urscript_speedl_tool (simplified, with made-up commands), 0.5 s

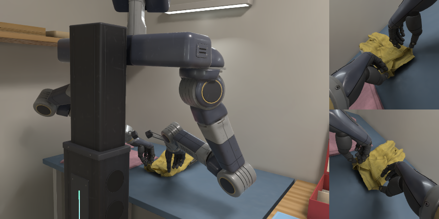R 39 441 1176, -9 99 15, 28 -12 95, 24, tips 12 29 125, 25 69 124, 2 67 125, -13 68 122, -28 70 109. L -62 450 1238, 15 99 -1, -83 12 -55, 4, tips 14 -39 123, 21 -57 125, 4 -59 125, -12 -57 122, -28 -59 109. Base. Camera 484, 1 16 99, 100 -4 0

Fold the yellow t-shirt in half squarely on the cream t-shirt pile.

right: speedl(in_tool([0.003, -0.015, 0.006, -0.01, -0.03, 0.03]), a=5)
right: rq_move(139)
right: set_thumb([0.003, -0.013, 0.000])
right: set_index([-0.005, 0.013, 0.001])
right: set_middle([0.002, 0.013, 0.000])
right: set_ring([0.000, 0.014, 0.000])
right: set_little([0.000, 0.015, 0.000])
left: speedl(in_tool([0.000, 0.007, -0.004, 0.01, 0.00, -0.01]), a=5)
left: rq_move(160)
left: set_thumb([0.000, 0.022, 0.001])
left: set_index([0.000, -0.020, 0.000])
left: set_middle([0.000, -0.019, 0.000])
left: set_ring([0.000, -0.024, -0.002])
left: set_little([0.001, -0.021, 0.000])
set_base([0.000, 0.000, 0.000])
